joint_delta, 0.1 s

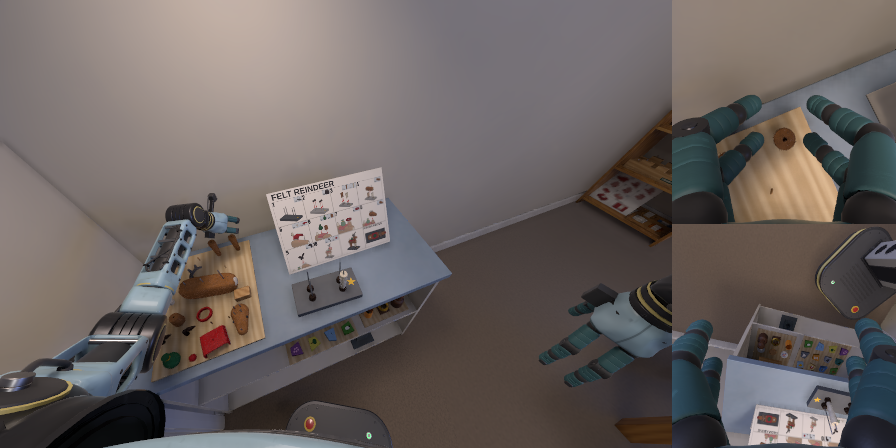R joints 123 108 -117 136 -93 100 75, 302 -380 306, 0 1 -100, -71 71 1, 112, tips 19 -66 131, 19 66 131, -19 66 131, -19 -66 131. L joints 23 31 3 68 32 -60 82, 610 473 129, 57 6 -82, 11 -99 0, 36, tips 19 26 131, 19 -26 131, -19 -26 131, -19 26 131. Torso joints 787. Base. Camera 131 11 727, 67 10 -73, 14 -99 0

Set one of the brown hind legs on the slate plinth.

Rt500500500i500500500m500500500r500500500 L498494497486496517496499t500500500i500499500m500500500r500500500 B500500500
